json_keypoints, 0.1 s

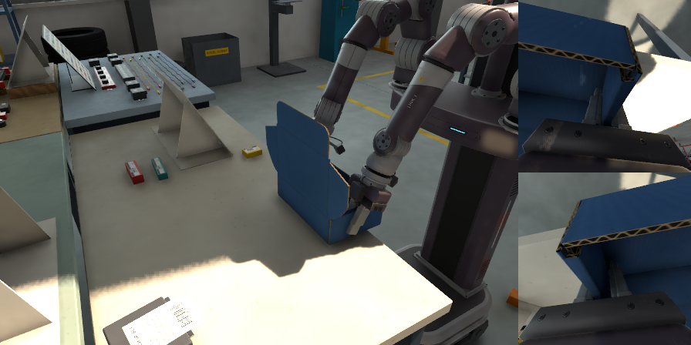R 524 -132 828, 42 0 -91, 1 100 0, 21. L 525 106 832, 42 -1 -91, 1 100 0, 14. Base. Camera 1014 622 1404, -37 -77 -52, -89 45 -3
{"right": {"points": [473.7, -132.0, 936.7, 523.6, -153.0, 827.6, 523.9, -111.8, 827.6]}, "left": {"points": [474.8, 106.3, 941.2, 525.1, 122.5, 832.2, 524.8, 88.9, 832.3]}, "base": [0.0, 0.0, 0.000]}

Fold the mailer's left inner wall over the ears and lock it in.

{"right": {"points": [474.0, -130.4, 936.5, 524.0, -151.4, 827.5, 524.2, -110.9, 827.3]}, "left": {"points": [475.0, 108.2, 943.6, 525.8, 121.0, 834.8, 525.5, 93.2, 834.9]}, "base": [0.1, -0.1, 0.000]}
